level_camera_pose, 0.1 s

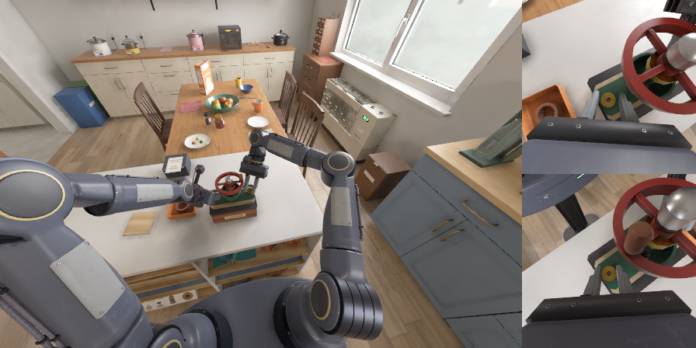R -48 599 458, -20 83 -53, -93 0 36, 27. L -201 596 426, 20 83 52, 93 0 -37, 36. Base. Camera 721, 0 73 68, 100 0 0
R488650364480583447407500536027 L450649357520583552593500463036 B500500500

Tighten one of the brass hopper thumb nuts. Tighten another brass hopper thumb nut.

R488650364474583451412500547017 L450649357527583548588500452017
